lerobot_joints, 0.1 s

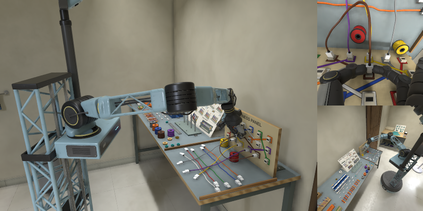R joints 21 77 76 89 -91 58 -44, 853 311 133, 33 20 -92, -43 90 5, 11, tips 0 -20 156, 30 126 156, 0 15 160, -30 126 155. Torso joints 566. Base. Camera 555 -997 719, -12 95 -29, 99 11 -4
{"j1.pos": 20.8, "j2.pos": 77.2, "j3.pos": 75.9, "j4.pos": 88.7, "j5.pos": -90.9, "j6.pos": 58.1, "j7.pos": -44.3, "grip.pos": 8, "thumb_x.pos": 0.0, "thumb_y.pos": -19.9, "thumb_z.pos": 156.4, "index_x.pos": 30.3, "index_y.pos": 126.0, "index_z.pos": 155.8, "middle_x.pos": 0.0, "middle_y.pos": 14.9, "middle_z.pos": 160.0, "ring_x.pos": -30.3, "ring_y.pos": 126.5, "ring_z.pos": 155.2, "t1.pos": 565.7, "forward.pos": 0.0, "left.pos": 0.0, "turn_left.pos": 0.0}

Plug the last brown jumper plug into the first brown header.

{"j1.pos": 20.4, "j2.pos": 77.4, "j3.pos": 75.7, "j4.pos": 87.9, "j5.pos": -90.9, "j6.pos": 58.0, "j7.pos": -44.8, "grip.pos": 0, "thumb_x.pos": 0.0, "thumb_y.pos": -10.3, "thumb_z.pos": 152.0, "index_x.pos": 30.3, "index_y.pos": 126.3, "index_z.pos": 155.7, "middle_x.pos": 0.0, "middle_y.pos": -4.0, "middle_z.pos": 148.9, "ring_x.pos": -30.3, "ring_y.pos": 126.6, "ring_z.pos": 155.0, "t1.pos": 565.7, "forward.pos": 0.2, "left.pos": 0.0, "turn_left.pos": 0.0}
